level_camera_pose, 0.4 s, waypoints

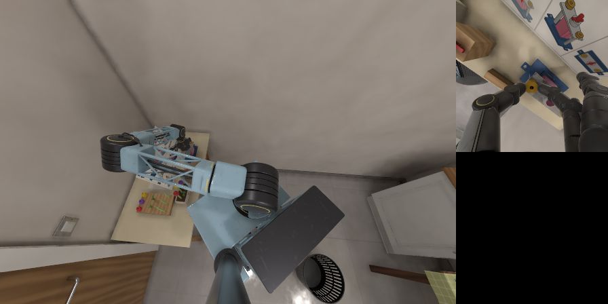R -330 1065 616, 0 100 0, -56 0 83, 22, tips 0 -24 176, 30 94 177, 0 21 178, -30 95 177. Base. Camera 1181, 0 86 50, 100 0 0
R417766404500600500444500583022t500500500i500500500m500500500r500500500 B500500500

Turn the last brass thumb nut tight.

R417766404500600500439500579027t500496500m500503500
